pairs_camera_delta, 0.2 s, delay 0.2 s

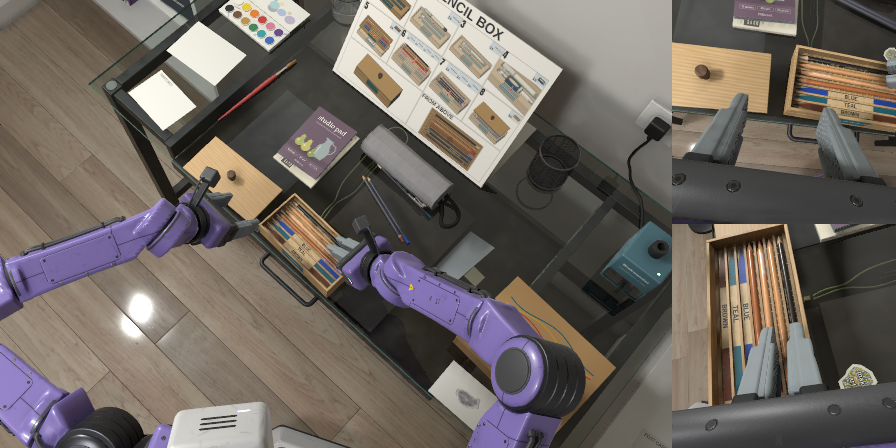R 6 45 1334, -51 -22 83, 72 -63 27, 13. L -180 -20 1280, 46 -13 88, 70 66 -27, 63. Base. Camera 2058, 1 -38 -93

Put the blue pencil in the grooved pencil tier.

R: position x=+69 y=-21 z=-2 rotation rx=-3.1 ry=-4.4 rz=+9.0 grip=+10 | L: position x=+0 y=+0 z=+0 | base forward=+0 left=+0 turn_left=+0.0
